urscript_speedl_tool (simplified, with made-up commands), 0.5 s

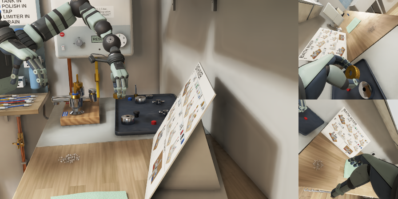R -328 184 892, 0 100 0, 96 0 -28, 81, tips 13 -10 103, 18 89 104, 3 90 105, -11 90 102. L -119 303 1213, 1 100 0, -38 0 92, 36, tips 13 -14 105, 20 -63 105, 5 -64 105, -9 -36 47. Base. Camera 433, -1 26 97, 100 2 0

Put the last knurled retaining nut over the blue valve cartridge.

right: speedl(in_tool([0.000, 0.000, 0.000, 0.00, 0.00, 0.00]), a=5)
right: rq_move(0)
right: set_thumb([0.000, 0.000, 0.000])
right: set_index([0.000, 0.000, 0.000])
right: set_middle([0.000, 0.000, 0.000])
right: set_ring([0.000, 0.000, 0.000])
left: speedl(in_tool([0.237, 0.045, -0.087, -0.01, 0.01, 0.23]), a=5)
left: rq_move(186)
left: set_thumb([0.000, 0.000, 0.000])
left: set_index([0.000, 0.000, 0.000])
left: set_middle([0.000, 0.000, 0.000])
left: set_ring([0.000, 0.000, 0.000])
set_base([0.000, 0.000, 0.000])
